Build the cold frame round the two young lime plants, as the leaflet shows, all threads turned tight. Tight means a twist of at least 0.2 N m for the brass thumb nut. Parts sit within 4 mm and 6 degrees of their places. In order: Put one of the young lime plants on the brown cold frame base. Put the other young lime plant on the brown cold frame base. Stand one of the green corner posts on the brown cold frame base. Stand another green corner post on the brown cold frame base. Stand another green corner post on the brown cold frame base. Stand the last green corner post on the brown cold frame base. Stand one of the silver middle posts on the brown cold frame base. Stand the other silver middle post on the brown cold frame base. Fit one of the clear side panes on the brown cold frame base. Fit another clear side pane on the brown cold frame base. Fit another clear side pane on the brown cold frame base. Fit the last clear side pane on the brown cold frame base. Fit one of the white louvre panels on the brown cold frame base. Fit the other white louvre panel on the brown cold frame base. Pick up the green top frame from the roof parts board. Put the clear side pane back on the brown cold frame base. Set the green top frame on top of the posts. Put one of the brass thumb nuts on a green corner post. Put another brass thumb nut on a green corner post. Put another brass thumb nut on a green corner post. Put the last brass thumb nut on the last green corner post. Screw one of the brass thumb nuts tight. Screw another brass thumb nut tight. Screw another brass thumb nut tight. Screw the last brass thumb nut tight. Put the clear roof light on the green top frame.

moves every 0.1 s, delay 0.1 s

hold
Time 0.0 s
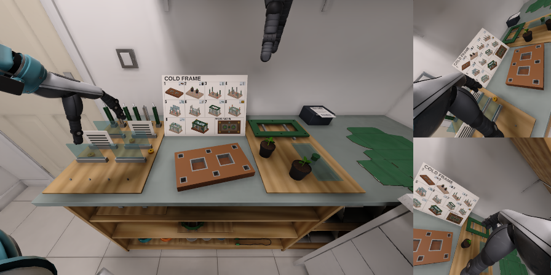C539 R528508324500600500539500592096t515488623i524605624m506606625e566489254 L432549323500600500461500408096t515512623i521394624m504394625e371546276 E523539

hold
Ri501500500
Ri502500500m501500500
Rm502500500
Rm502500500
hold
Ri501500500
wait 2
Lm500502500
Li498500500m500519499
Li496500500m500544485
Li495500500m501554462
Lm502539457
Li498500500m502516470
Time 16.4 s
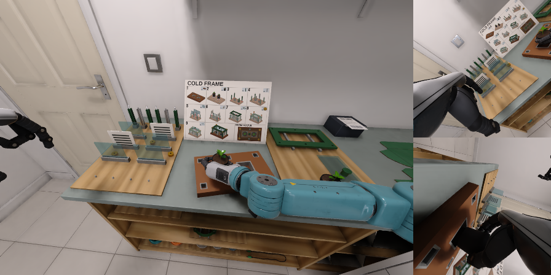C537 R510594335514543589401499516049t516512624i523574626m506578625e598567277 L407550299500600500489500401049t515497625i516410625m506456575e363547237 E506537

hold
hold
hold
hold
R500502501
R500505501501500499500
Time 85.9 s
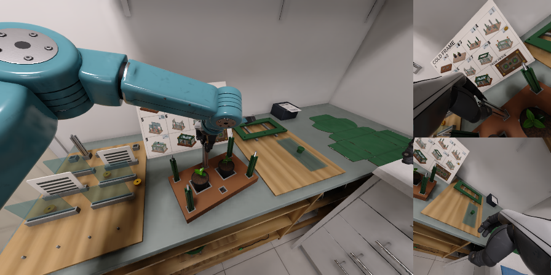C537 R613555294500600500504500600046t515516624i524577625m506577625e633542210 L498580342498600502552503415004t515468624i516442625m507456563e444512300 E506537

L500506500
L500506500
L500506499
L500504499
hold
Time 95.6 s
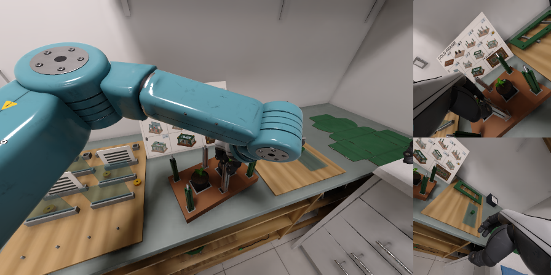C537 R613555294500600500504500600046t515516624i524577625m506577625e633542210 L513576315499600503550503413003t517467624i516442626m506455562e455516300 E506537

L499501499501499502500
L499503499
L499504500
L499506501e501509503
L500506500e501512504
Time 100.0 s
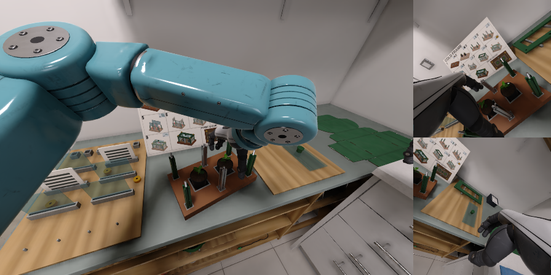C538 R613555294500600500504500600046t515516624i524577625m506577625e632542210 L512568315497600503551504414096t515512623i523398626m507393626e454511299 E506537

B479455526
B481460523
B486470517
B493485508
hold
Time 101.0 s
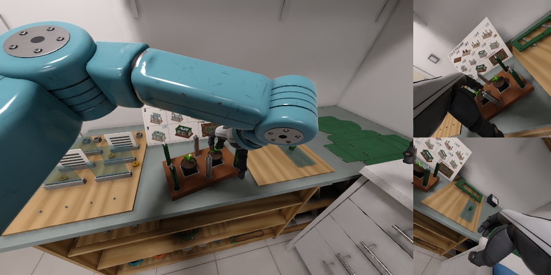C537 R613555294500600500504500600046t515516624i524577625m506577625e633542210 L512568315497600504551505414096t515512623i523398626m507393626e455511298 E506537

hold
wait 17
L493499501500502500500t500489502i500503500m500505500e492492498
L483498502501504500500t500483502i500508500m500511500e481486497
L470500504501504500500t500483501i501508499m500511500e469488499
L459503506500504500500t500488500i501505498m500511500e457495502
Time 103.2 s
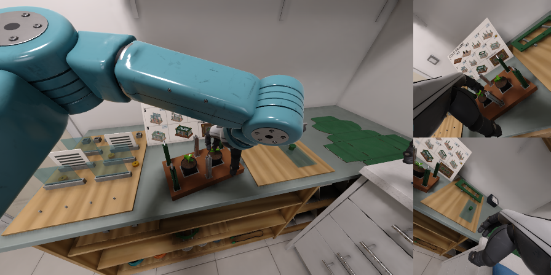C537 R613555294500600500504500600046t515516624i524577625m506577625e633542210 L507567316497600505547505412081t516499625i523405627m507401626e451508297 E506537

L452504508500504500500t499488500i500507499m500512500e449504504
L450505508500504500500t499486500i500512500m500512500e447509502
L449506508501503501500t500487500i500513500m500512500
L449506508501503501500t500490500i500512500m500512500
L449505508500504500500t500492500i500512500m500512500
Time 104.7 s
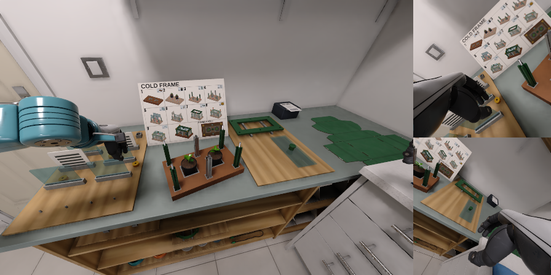C537 R613555294500600500504500600046t515516624i524577625m506577625e633542210 L428576329498600508526508404012t515465623i524439625m507439625e373529267 E506537

L457509507501505501500t500503501m500499500
L469510505501504500500
L482510503501503500500
L492506501
hold
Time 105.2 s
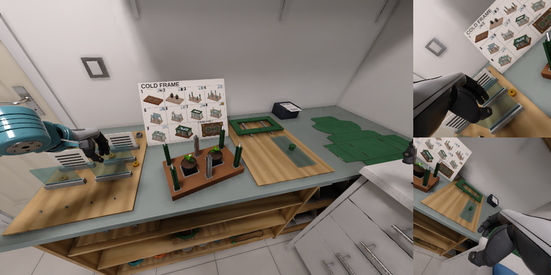C537 R613555294500600500504500600046t515516624i524577625m506577625e633542210 L412581332498600509520510402015t515468624i524439625m507438625e365539251 E506537

hold
hold
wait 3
L500507500
L500514500t500497500i499502500m500502500
L500516500t500495500i499504500m500505500
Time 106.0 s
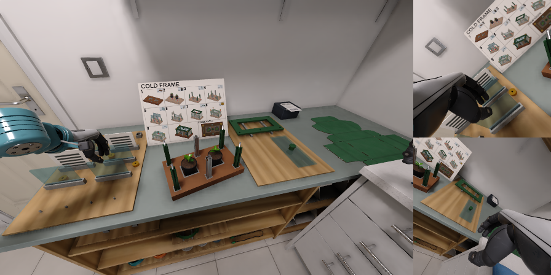C537 R613555294500600500504500600046t515516624i524577625m506577625e633542210 L412581332498600510520510402015t515468624i524439625m507438625e365539250 E506537

L500513500
L500508500t500496500i500504500m500505500
Lt500496500i500504500m500505500
Lt500496500i500504500m500505500
Lt500496500i500504500m500505500
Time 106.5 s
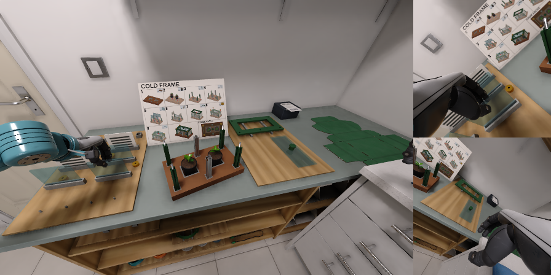C537 R613555294500600500504500600046t515516624i524577625m506577625e633542210 L412588331498600510520510402003t515462624i524444625m507445625e365540250 E506537

Lt500501500i500504500m500500499
Lt500494498i500501499m499502498
Lt501488495i499503498m499505497
Lt502483493i498505497m499507497
Lt502485494
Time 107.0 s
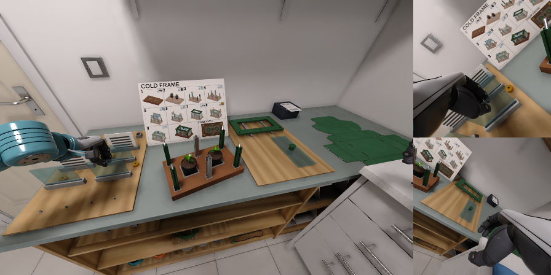C537 R613555294500600500504500600046t515516624i524577625m506577625e633542210 L412588331498600510520510402000t515461624i524446625m506447625e365540250 E506537

L500495500i499506498
L500487500m500508496
L501475501
L503462502
L511461509500499500500
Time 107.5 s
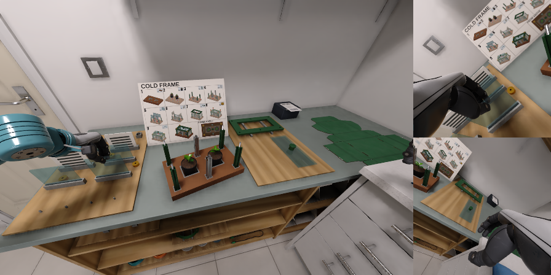C537 R613555294500600500504500600046t515516624i524577625m506577625e633542210 L412582332498600510520510402000t516460624i524446625m507447625e365540251 E506537

Re500501500 L524470520499498500500e514473534
L535479529499497500500e523467545
L539484533500497501500e529468547
L540487532500497500500
L541488531501497500500
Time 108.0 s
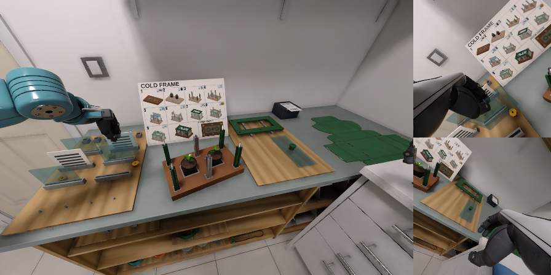C538 R613555294500600500504500600046t515516624i524577625m506577625e633542210 L425567342498600509523509403000t516460624i524446625m507447625e374526268 E506537

L542488530501497500500
L544487528501497500500
L545487524500496500500e544481530
L547487520500496500500t501487495i498507497m499507497
L549486517501497500500
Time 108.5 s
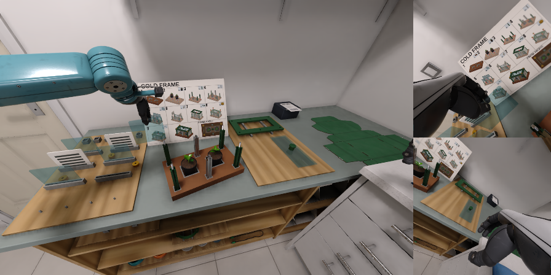C537 R613555294500600500504500600046t515516624i524577625m506577625e633542210 L447561357497600508529509405000t516460624i524446625m507447625e395516287 E506537

L550487513501497500500
L550487508501497500500
L551487505500497500500e549490511
L551488502500497500500e550491508
L552488501e551493505
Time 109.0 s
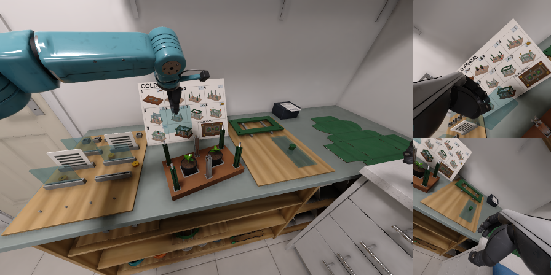C537 R613555294500600500504500600046t515516624i524577625m506577625e633542210 L471554363496600509534509407000t516460624i523447625m507447625e421511297 E506537

L550490499501498500500
L548493499501497500500
L540498500500497500500
L527504500500498500500
L514505500
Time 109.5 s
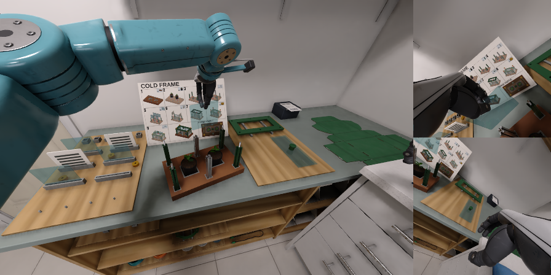C537 R613555294500600500504500600046t515516624i524577625m506577625e633542210 L499549363496600508540509409000t516460624i523447625m507447625e447510299 E506537

L505503500501499499500
hold
hold
L499500500
L499500500500501501500
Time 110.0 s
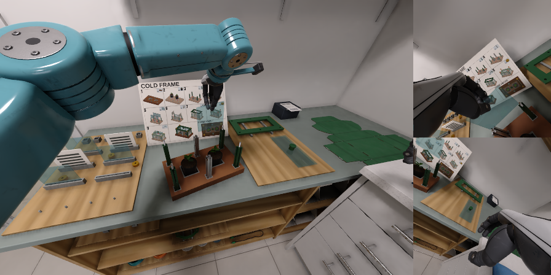C537 R613555294500600500504500600046t515516624i524577625m506577625e633542210 L503551363496600509541510409000t516460624i523447625m507447625e451511299 E506537

L499501501500503502500
L499502502501504503500
L499508501
L500512500500501501500
L500512500
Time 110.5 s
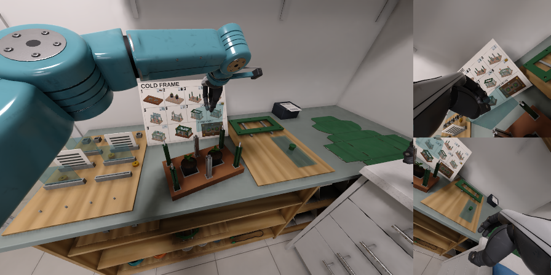C537 R613555294500600500504500600046t515516624i524577625m506577625e633542210 L502553363493599510537512408000t516460624i523447625m507447625e451512299 E506537

L500508500
L500507500
L500507500
L500509500e500500500
L500511500
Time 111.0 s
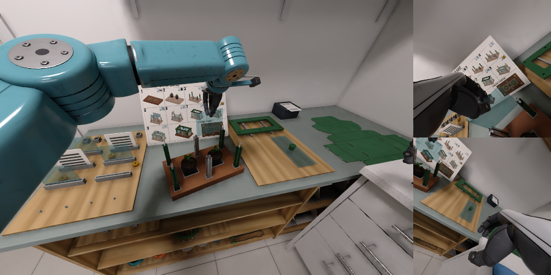C537 R613555294500600500504500600046t515516624i524577625m506577625e633542210 L502558363493599509537511408000t516460624i523447625m507447625e450514300 E506537

L500507499
L500503500
L500500500
Lt500487495
hold
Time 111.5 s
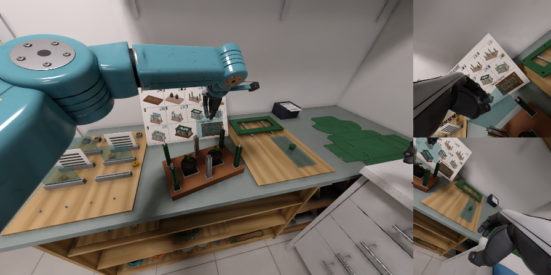C537 R613555294500600500504500600046t515516624i524577625m506577625e633542210 L502560363493599510537511408000t516460624i523447625m507447625e450514300 E506537

L500503500
L500510500
L500520500
L500530500
L500536500
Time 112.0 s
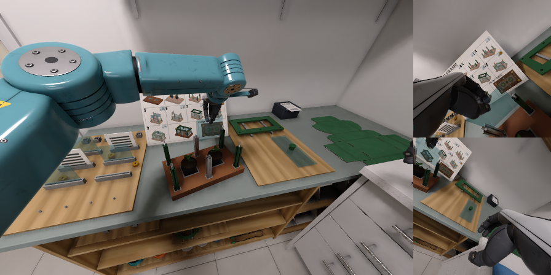C537 R613555294500600500504500600046t515516624i524577625m506577625e633542210 L502566363493599510537511408000t515460624i523447625m507447625e449516301 E506537

L500536500
L500531500e500512503
L500523500
L500513499
hold
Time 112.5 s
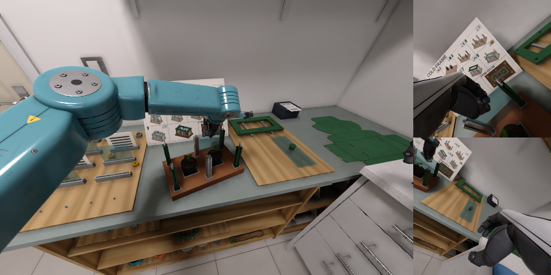C537 R613555294500600500504500600046t515516624i524577625m506577625e633542210 L502581363493599510537511408000t515460624i523447625m507447625e449524303 E506537

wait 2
Lt500493498i499503499m499503499
L500499501t500499500i500501500m500501500
Lt500501500i500499500m500499500
L500497500t500499500i500500499m500500499
L500489500t500500499i500499499m500499499
L500478500t500501500i500499500m500499500
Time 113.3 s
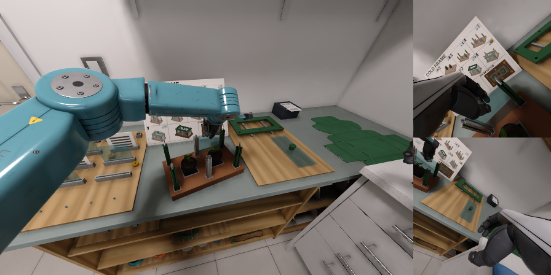C537 R613555294500600500504500600046t515516624i524577625m506577625e633542210 L502582363493599509537511408001t515462624i523445625m507446625e449524303 E506537

L499465500t500506499i500493500m500492500
L494458499t500507500i500494501
L477468497500501500500t500504500e475479496
L459485494500503500500e455483496
L448499493500503500500e445491496
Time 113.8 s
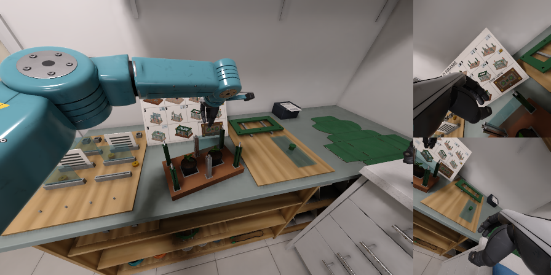C537 R613555294500600500504500600046t515516624i524577625m506577625e633542210 L498566363493599510536512408014t515468624i524439625m507438625e445516302 E506537

L445507493499503499500e442499494
L445508493499503499500e442502490
L445508492500503500500e445503486
L445508492500503500500e448506483
L445509493499503500500e448509479
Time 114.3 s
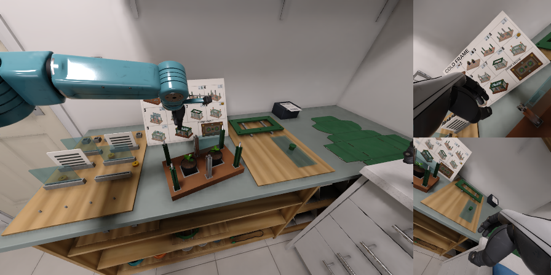C537 R613555294500600500504500600046t515516624i524577625m506577625e633542210 L470568359495599510531511406015t515468624i524439625m507438625e415515297 E506537

L445509493499503500500e450512476
L445508493499503499500e454512473
L445508492499503499500e457513470
L445509493e460515468
L445509493500502500500e464518467
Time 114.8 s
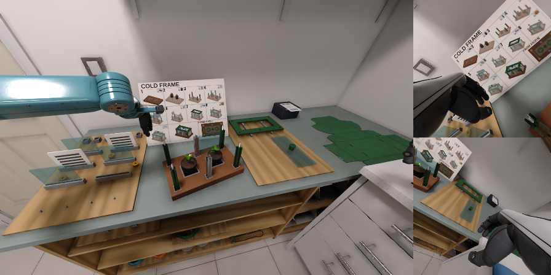C537 R613555294500600500504500600046t515516624i524577625m506577625e633542210 L441573355497599510525510404015t515468624i524439625m507438625e389521284 E506537

L446509493500502500500e467518465
L448510493500502500500e472518466
L452511494500503500500
L465512495500503500500
L479511497
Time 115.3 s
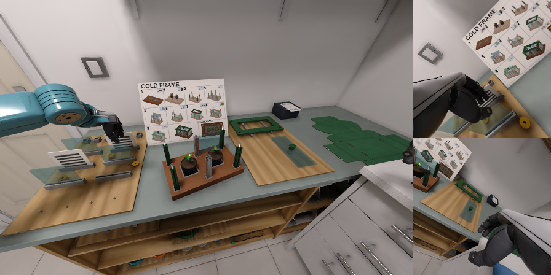C537 R613555294500600500504500600046t515516624i524577625m506577625e633542210 L413578352498600510521510403015t515468624i524439625m507438625e373530267 E506537

L491507499500501500500
hold
hold
hold
L500507500
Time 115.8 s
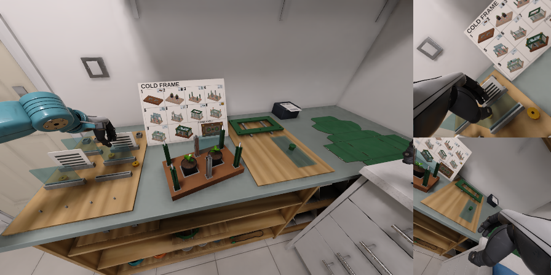C537 R613555294500600500504500600046t515516624i524577625m506577625e633542210 L408581351498600510519510402015t515468624i524439625m507438625e370533263 E506537

L499513500t500498500i500503500m500502500
L499516500500501500500t500496500i500505500m500504500
L499514500i500505500
L500509500t500496501i500506500m500504501
Li500506500m500504501
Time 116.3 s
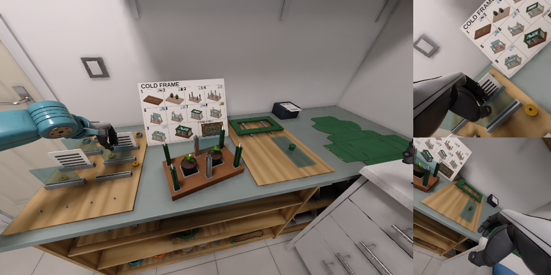C537 R613555294500600500504500600046t515516624i524577625m506577625e633542210 L407586351498600510518510402009t515465624i524442626m507441625e370535263 E506537

Lt500496500i500505500m500505500
Lt500494499m500506499
Lt500493497i499504498m500502498
Lt501488496i498507497m499503498
Lt502484493i498509496m499506496
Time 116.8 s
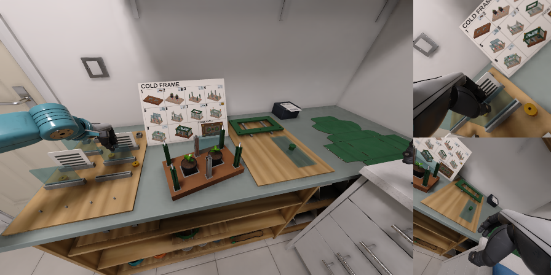C537 R613555294500600500504500600046t515516624i524577625m506577625e633542210 L407588351498600510518510402000t515462625i524447626m507447625e370535263 E506537

Lt502485494
hold
L500495500t501485495
L500487500
L500475500
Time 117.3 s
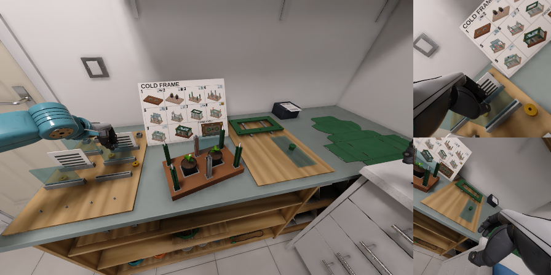C537 R613555294500600500504500600046t515516624i524577625m506577625e633542210 L407586351498600510518510402000t515461624i525448626m506447624e370535263 E506537

L502463500
L512460500499499500500e506484506
L527465500499497500500e511479515
L539472500500496500500e516477521
L546477500500496500500e522475526
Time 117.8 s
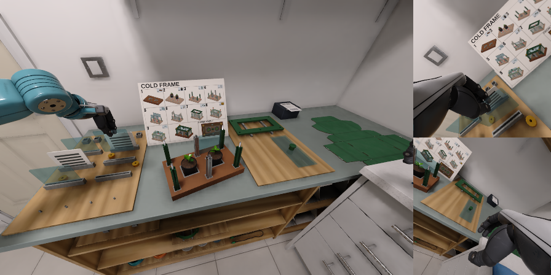C537 R613555294500600500504500600046t515516624i524577625m506577625e633542210 L415569351498600509521509403000t515461624i525448625m506447624e372529265 E506537

L548479500500495500500
L548480500500495500500
L548481500500495500500
L548480500499496500500
L548480500500496500500e539475522
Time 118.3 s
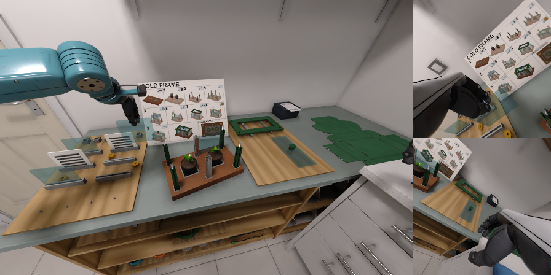C537 R613555294500600500504500600046t515516624i524577625m506577625e633542210 L440558351497600509530510405000t515461624i525448625m506447624e386517279 E506537

L548480500500495500500t503485494i497509496m499505498
L547480500500495500500
L547480500500496500500
L545486500500496500500
L541495500500496500500e541490511
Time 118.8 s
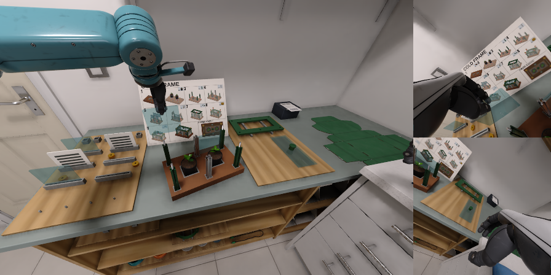C537 R613555294500600500504500600046t515516624i524577625m506577625e633542210 L465547351496600509537510408000t515461624i525449625m506446625e408506290 E506537

L530505500500497500500
L514512500
L503512500
L499507500
hold
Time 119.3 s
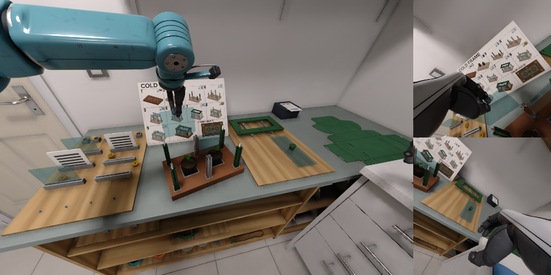C537 R613555294500600500504500600046t515516624i524577625m506577625e633542210 L475550350496600509540509409000t515461624i525449625m506446625e420504293 E506537

hold
hold
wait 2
L500501502499493501500
L499504503498487502500
L500509503498490501500
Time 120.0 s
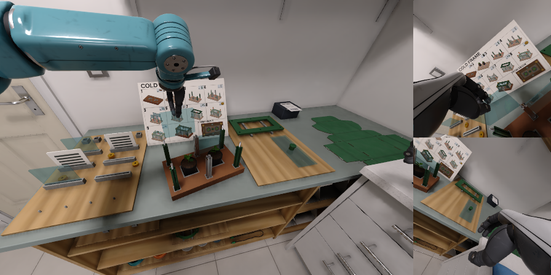C537 R613555294500600500504500600046t515516624i524577625m506577625e633542210 L475551351495600508544509411000t515461624i525449625m506446625e421504294 E506537

L500513501
L499512500
L500509500
L501506500
L500507500
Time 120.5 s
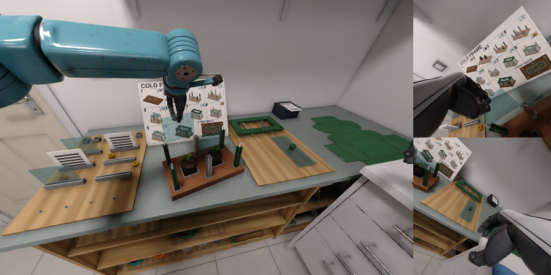C537 R613555294500600500504500600046t515516624i524577625m506577625e633542210 L475556351494600506551508415000t515461624i525449625m506446625e424506296 E506537

L500509500
L500511500i496510496m500506497
L500508499
hold
L500500500
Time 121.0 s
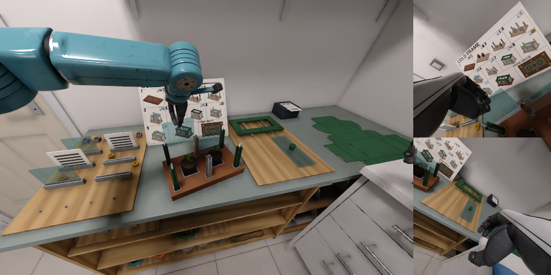C537 R613555294500600500504500600046t515516624i524577625m506577625e633542210 L475560351494600506551508414000t515461624i523449625m506446625e424508297 E506537

hold
hold
L500507500e500500500
L500515500e500504502
L500525500e502509505
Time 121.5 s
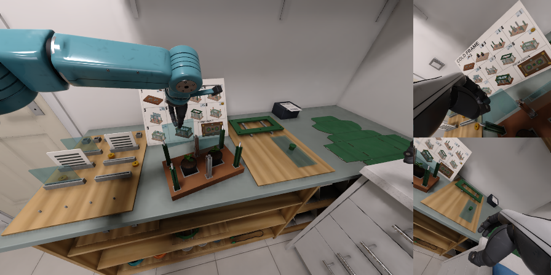C537 R613555294500600500504500600046t515516624i524577625m506577625e633542210 L475563351494600506551508415000t515461624i523449625m506446625e424509297 E506537

L500533500e500513506
L500537500e503514507
L500535500e501516507
L500526499
L500518499
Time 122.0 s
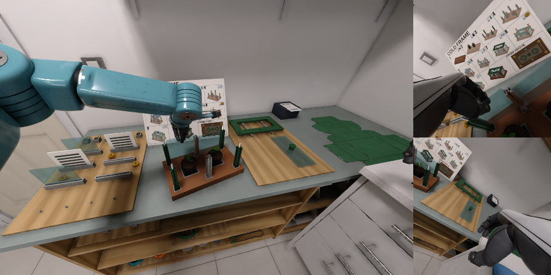C537 R613555294500600500504500600046t515516624i524577625m506577625e633542210 L475580351494600506551508414000t515461624i523449625m506446625e425515300 E506537

L500509500
hold
hold
Lt502492498i499505499m500503499
L500499500t500501500i500501500m500501500
Li500499500m500499500
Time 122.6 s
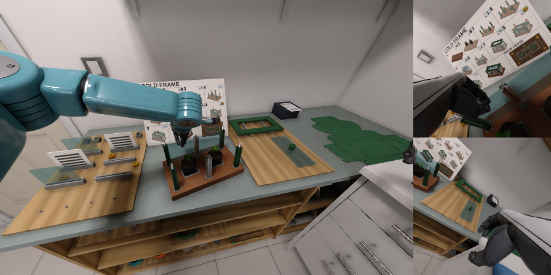C537 R613555294500600500504500600046t515516624i524577625m506577625e633542210 L475583351494600506551508414000t514461624i523448626m506446625e425518301 E506537

L500497500t500499499i500498500m500501499
L500489500t500498499i500497500m500499500
L499479500t501499499i501494501m500498500
L499465500t501505499i501489500m500493500
L495457499t501506500i501485499e495479490
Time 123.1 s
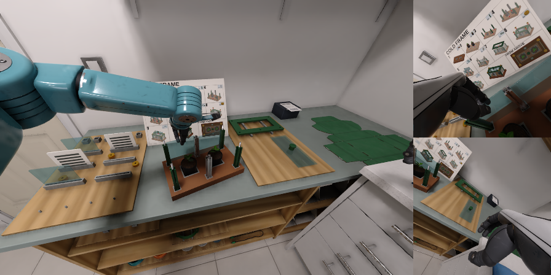C537 R613555294500600500504500600046t515516624i524577625m506577625e633542210 L475578351494600506551508414002t514464624i522449626m506445625e424516300 E506537

L479467494500502500500t501505500i501489499m500495500e478482486
L461484489500504500500t500501501i501496500m500498501e459492483
L450498487500505500500i500501500e449501480
L447504486500505500500e446506476
L447507485500505500500e446511472
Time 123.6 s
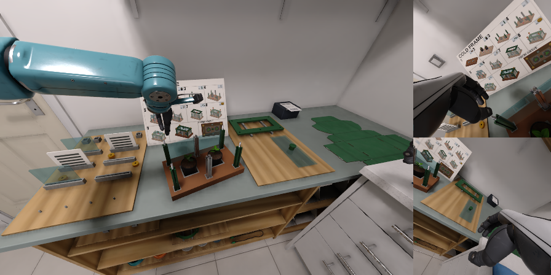C537 R613555294500600500504500600046t515516624i524577625m506577625e633542210 L461565348494600507547509412016t515469625i524437626m506439625e409510292 E506537

L447507485500505500500i500501500e448514468
L447509485500505500500
L447508486500505500500
L447508485500505500500
L447507485500505500500
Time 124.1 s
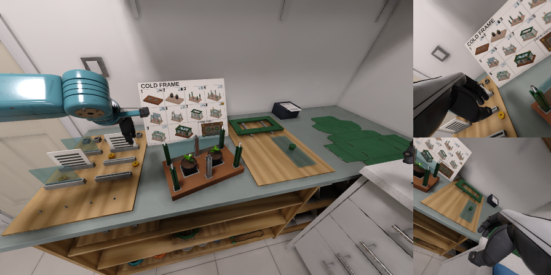C537 R613555294500600500504500600046t515516624i524577625m506577625e633542210 L436569341495600508539509409015t515468625i523438625m506439626e382519275 E506537

L446507485500505500500
L446507486500505500500
L447507486501504500500
L447507486501504500500
L447508485500504500500
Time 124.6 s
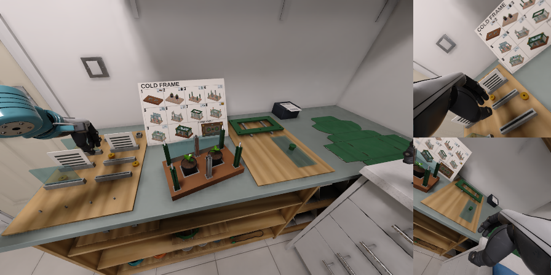C537 R613555294500600500504500600046t515516624i524577625m506577625e633542210 L405573332497600509530509405015t515468625i523438625m506439626e365538250 E506537

L447509485500504500500e498534463
L449509486500504501500e500531466
L453510488500504501500e502526472
L466511491500504500500e503517482
L480511494500503500500
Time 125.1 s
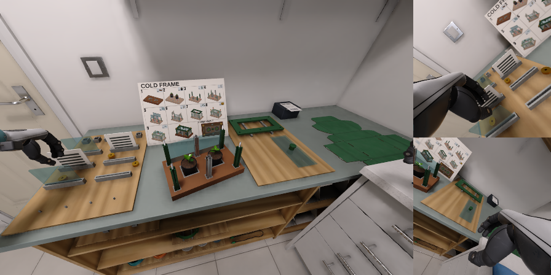C537 R613555294500600500504500600046t515516624i524577625m506577625e633542210 L378578325498600509523510403015t515468625i523438625m506439626e363554230 E506537

L491506497
L497503499
hold
L500500500500501500500
L500500500
